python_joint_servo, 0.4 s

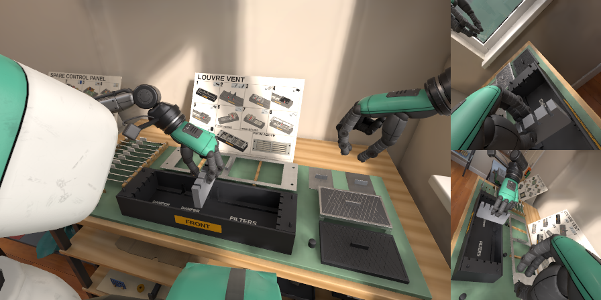R joints 113 92 -68 95 129 -89 -43, 427 -400 264, 11 16 -98, 53 82 19, 14, tips 15 33 124, 24 61 125, 6 61 125, -10 41 66, -21 39 60. L joints 108 23 -83 93 113 -62 -34, 467 -100 146, 6 -8 -99, 16 98 -7, 11, tips 15 -33 124, 23 -59 125, 6 -58 125, -10 -43 56, -22 -41 51. Torso joints 176. Base. Camera 24 -216 499, 84 12 -52, 14 -99 -1
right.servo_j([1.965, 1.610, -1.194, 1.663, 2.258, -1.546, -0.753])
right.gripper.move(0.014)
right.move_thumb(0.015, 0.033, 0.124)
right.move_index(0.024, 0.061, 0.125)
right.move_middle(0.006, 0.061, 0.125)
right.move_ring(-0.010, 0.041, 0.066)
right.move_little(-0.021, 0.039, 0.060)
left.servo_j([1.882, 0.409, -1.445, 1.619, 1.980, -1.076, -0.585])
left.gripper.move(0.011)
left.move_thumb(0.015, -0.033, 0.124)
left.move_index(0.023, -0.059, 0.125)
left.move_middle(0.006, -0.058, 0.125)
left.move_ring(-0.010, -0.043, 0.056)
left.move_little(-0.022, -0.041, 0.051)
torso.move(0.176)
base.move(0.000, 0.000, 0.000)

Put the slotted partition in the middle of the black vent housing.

right.move_index(0.024, 0.062, 0.125)
right.move_middle(0.006, 0.062, 0.125)
left.servo_j([1.860, 0.406, -1.455, 1.617, 1.964, -1.068, -0.601])
left.gripper.move(0.000)
left.move_thumb(0.017, -0.054, 0.116)
left.move_index(0.022, -0.049, 0.121)
left.move_middle(0.005, -0.048, 0.120)
left.move_ring(-0.010, -0.042, 0.056)
left.move_little(-0.022, -0.042, 0.051)
